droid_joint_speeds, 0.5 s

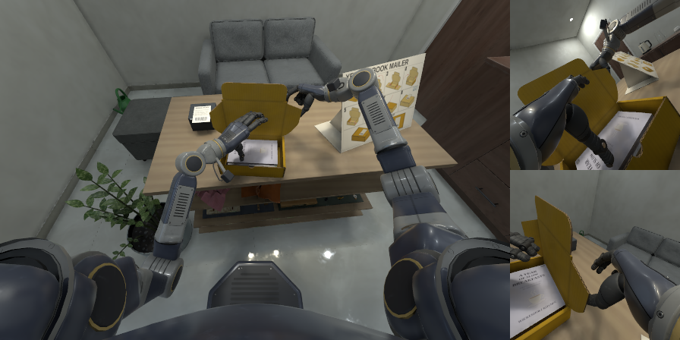R joints 32 68 -48 56 91 -67 -20, 660 -134 160, -3 53 -85, 82 50 28, 51, tips 15 14 124, 24 80 125, 7 80 125, -10 40 66, -21 39 60. L joints 23 17 -35 105 55 -45 -39, 537 2 125, 51 -52 -69, -48 49 -72, 96, tips 14 33 110, 21 -127 110, 4 -127 111, -13 -126 109, -29 -120 89. Torso joints 501. Base. Head 0 54. Camera 107 -1 552, 58 0 -82, 0 -100 0

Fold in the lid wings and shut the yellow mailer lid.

[0.00, 0.00, 0.00, 0.00, 0.00, 0.00, 0.00, 0.46, 0.000, 0.000, 0.000, 0.000, 0.000, 0.000, 0.000, 0.000, 0.000, 0.000, 0.000, 0.000, 0.000, 0.000, 0.000, -0.02, 0.05, 0.00, -0.13, 0.07, 0.07, -0.08, 0.00, 0.000, 0.000, 0.000, 0.000, 0.000, 0.000, 0.000, 0.000, 0.000, 0.000, 0.000, 0.000, 0.000, 0.000, 0.000, 0.000, 0.000, 0.000, 0.000, 0.00, 0.00]
